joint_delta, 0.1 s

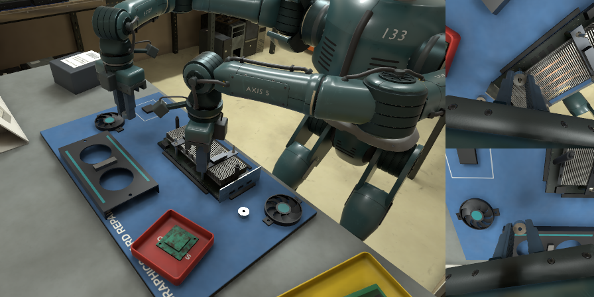R joints 98 57 -96 86 -85 91 -161, 506 -348 99, 0 1 -100, -17 99 1, 21. L joints 95 -9 -96 63 97 -86 -165, 466 -115 69, 0 0 -100, -84 -55 0, 21. Torso joints 299. Base. Camera 833 283 544, -57 -53 -63, -71 70 5

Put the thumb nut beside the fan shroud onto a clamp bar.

R501500500500500500500479 L498498500499498501486515
